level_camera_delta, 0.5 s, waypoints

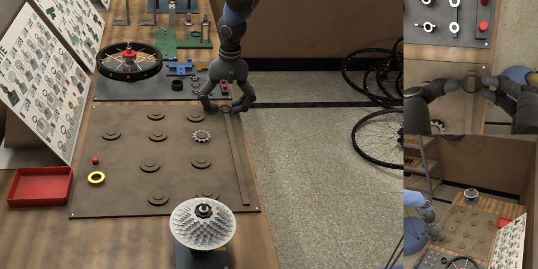R 102 720 1039, 1 100 0, 100 -1 9, 39, tips 0 -32 159, 15 30 160, -15 30 160. Base. Camera 728, 3 62 79, 100 -4 0

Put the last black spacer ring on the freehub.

R500500500500500500490t500504500i500493500m500493500 B500500500
